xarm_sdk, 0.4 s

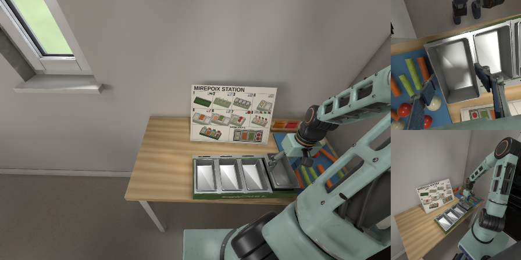R 340 -229 976, 1 1 -100, -1 100 1, 86. Base. Camera -1 134 1579, 67 -1 -74, -1 -100 0
arm.set_servo_cartesian([339.6, -228.5, 975.7, 179.6, 0.3, -179.6])
arm.set_gripper_position(527)
base.move(0.0, 0.0, 0.0)

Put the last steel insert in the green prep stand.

arm.set_servo_cartesian([339.7, -228.6, 943.1, 179.6, 0.3, -179.1])
arm.set_gripper_position(478)
base.move(0.0, 0.1, 0.0)
